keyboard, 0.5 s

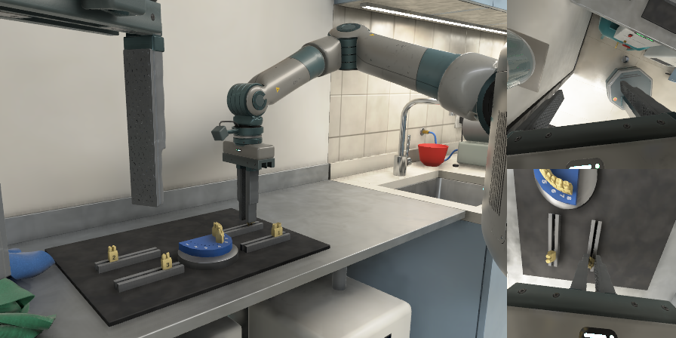R -13 291 924, 0 100 0, -63 0 78, 13. L -110 83 264, 0 100 0, 36 0 93, 128. Base. Camera 336, 0 19 98, 100 0 0

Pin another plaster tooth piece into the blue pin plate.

R> a18 r51 s50 x4
